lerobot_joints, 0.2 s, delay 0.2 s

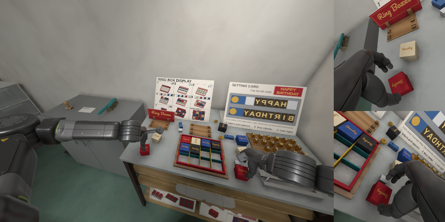R joints 95 63 -103 129 -134 70 -101, 440 -228 66, 0 0 -100, 100 -3 0, 56, tips 15 11 124, 24 82 126, 6 83 125, -10 40 67, -21 39 60. L joints 95 58 -101 127 47 -84 96, 448 242 74, 0 0 -100, -93 -36 0, 56, tips 14 -11 125, 24 -82 126, 6 -82 126, -10 -40 66, -21 -39 59. Torso joints 257. Base. Head 15 31. Camera 115 23 544, 79 22 -58, 26 -97 -2
{"right_j1.pos": 95.1, "right_j2.pos": 62.7, "right_j3.pos": -102.8, "right_j4.pos": 128.9, "right_j5.pos": -134.1, "right_j6.pos": 69.6, "right_j7.pos": -101.3, "right_grip.pos": 58, "right_thumb_x.pos": 15.2, "right_thumb_y.pos": 11.5, "right_thumb_z.pos": 124.4, "right_index_x.pos": 23.6, "right_index_y.pos": 82.3, "right_index_z.pos": 125.7, "right_middle_x.pos": 6.3, "right_middle_y.pos": 82.6, "right_middle_z.pos": 125.1, "right_ring_x.pos": -9.8, "right_ring_y.pos": 40.2, "right_ring_z.pos": 66.5, "right_little_x.pos": -21.4, "right_little_y.pos": 39.2, "right_little_z.pos": 59.9, "left_j1.pos": 95.0, "left_j2.pos": 58.0, "left_j3.pos": -100.7, "left_j4.pos": 127.3, "left_j5.pos": 46.9, "left_j6.pos": -84.1, "left_j7.pos": 95.6, "left_grip.pos": 59, "left_thumb_x.pos": 14.4, "left_thumb_y.pos": -11.1, "left_thumb_z.pos": 124.5, "left_index_x.pos": 24.1, "left_index_y.pos": -82.3, "left_index_z.pos": 125.5, "left_middle_x.pos": 6.4, "left_middle_y.pos": -82.4, "left_middle_z.pos": 125.7, "left_ring_x.pos": -10.0, "left_ring_y.pos": -40.0, "left_ring_z.pos": 66.0, "left_little_x.pos": -21.4, "left_little_y.pos": -38.8, "left_little_z.pos": 59.2, "t1.pos": 257.3, "forward.pos": 0.0, "left.pos": 0.0, "turn_left.pos": 0.0, "pan.pos": 14.8, "tilt.pos": 31.2}

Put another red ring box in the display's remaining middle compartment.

{"right_j1.pos": 95.1, "right_j2.pos": 62.7, "right_j3.pos": -102.9, "right_j4.pos": 128.9, "right_j5.pos": -134.1, "right_j6.pos": 69.6, "right_j7.pos": -101.3, "right_grip.pos": 58, "right_thumb_x.pos": 15.3, "right_thumb_y.pos": 11.2, "right_thumb_z.pos": 124.4, "right_index_x.pos": 23.6, "right_index_y.pos": 82.5, "right_index_z.pos": 125.7, "right_middle_x.pos": 6.3, "right_middle_y.pos": 82.3, "right_middle_z.pos": 124.4, "right_ring_x.pos": -9.8, "right_ring_y.pos": 40.2, "right_ring_z.pos": 66.6, "right_little_x.pos": -21.2, "right_little_y.pos": 39.2, "right_little_z.pos": 60.0, "left_j1.pos": 93.8, "left_j2.pos": 58.7, "left_j3.pos": -101.4, "left_j4.pos": 127.2, "left_j5.pos": 45.3, "left_j6.pos": -83.2, "left_j7.pos": 95.7, "left_grip.pos": 59, "left_thumb_x.pos": 14.5, "left_thumb_y.pos": -10.9, "left_thumb_z.pos": 124.5, "left_index_x.pos": 24.0, "left_index_y.pos": -82.5, "left_index_z.pos": 125.5, "left_middle_x.pos": 6.4, "left_middle_y.pos": -82.5, "left_middle_z.pos": 125.8, "left_ring_x.pos": -10.1, "left_ring_y.pos": -39.9, "left_ring_z.pos": 65.9, "left_little_x.pos": -20.9, "left_little_y.pos": -38.8, "left_little_z.pos": 59.0, "t1.pos": 257.1, "forward.pos": 0.1, "left.pos": -0.1, "turn_left.pos": 0.0, "pan.pos": 14.8, "tilt.pos": 31.2}
